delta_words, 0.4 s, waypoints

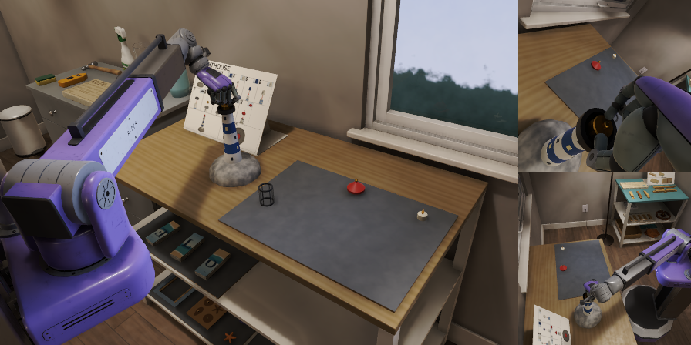R -151 515 1192, 1 100 0, 88 -1 -48, 6, tips 17 28 106, 18 65 104, 7 33 70, -8 29 64, -17 31 57. Camera 1565, -5 54 84, 100 9 0

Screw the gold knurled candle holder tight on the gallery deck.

R down 2 tipnear 1 ccw 6 tipleft 1 open 2t500499500i500501500m500500501r500500499l501500501
